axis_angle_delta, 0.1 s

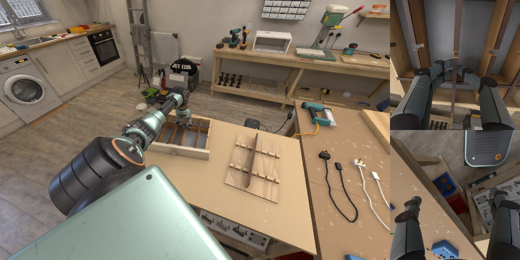R 237 -263 61, 2 -7 -100, -1 100 -7, 126, tips 0 -75 146, 12 74 147, -12 74 147. L 488 592 88, 3 -4 -100, -61 79 -5, 2, tips 0 10 145, 12 -9 147, -12 -9 147. Base. Head 49 45. Camera 105 63 721, 46 53 -71, 75 -66 0

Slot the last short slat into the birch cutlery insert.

right position: 0.0 0.0 0.0; rotation: 0.82 0.58 0.05 0.1
left position: 0.0 -0.1 -0.3; rotation: 0.71 -0.70 0.09 0.1; gripper: 0.0; thumb: 0.0 -2.1 -1.2; index: 0.0 1.7 -0.8; middle: 0.0 1.7 -0.8
base: 0.0 0.0 0.0
